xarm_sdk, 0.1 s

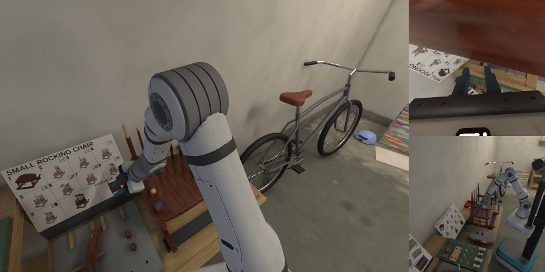R 462 374 317, 11 72 -68, -88 -25 -41, 26. Base. Camera 7 133 907, 75 -16 -64, -20 -98 0
arm.set_servo_cartesian([462.2, 374.3, 317.2, -149.0, 37.1, -53.9])
arm.set_gripper_position(204)
base.move(0.0, 0.0, 0.0)

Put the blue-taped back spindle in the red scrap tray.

arm.set_servo_cartesian([489.5, 344.4, 339.9, -147.1, 44.6, -64.7])
base.move(-0.1, 0.0, 0.0)
